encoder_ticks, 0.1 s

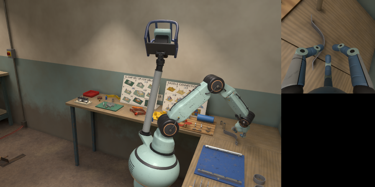R joints 9 29 99 64 42 -24, 580 49 930, 38 53 -76, 82 -58 1, 28, tips 0 -22 147, 19 11 147, -20 11 147. Torso joints 239. Base. Camera -530 -1072 1685, 27 91 -32, 96 -27 3
2155,2383,3171,2779,2526,1778,28,0,-22,147,19,11,147,-20,11,147,239,0,0,2048

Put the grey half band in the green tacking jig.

2153,2387,3175,2788,2520,1769,28,0,-21,147,19,11,147,-19,11,147,239,0,0,2048
